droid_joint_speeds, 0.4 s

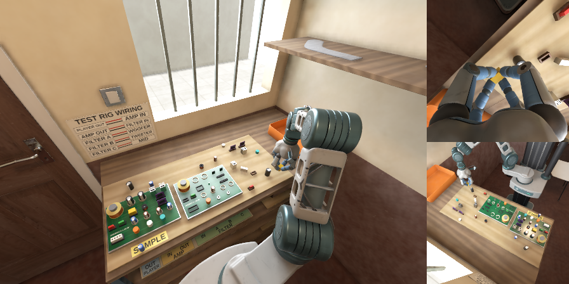R joints 84 -42 22 104 0 54 -47, 365 -425 73, 0 0 -100, 100 8 0, 12, tips 0 -17 156, 19 0 156, 0 14 156, -20 0 156. Torso joints 573. Base. Camera 15 124 714, 67 -35 -65, -46 -89 0

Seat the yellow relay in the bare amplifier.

[-0.25, -0.30, -0.51, 0.52, 0.01, 0.00, 0.59, 1.00, 0.000, 0.000, 0.000, 0.000, 0.000, 0.000, 0.000, 0.001, 0.003, 0.000, 0.000, 0.000, 0.000, 0.000, 0.000, 0.000]
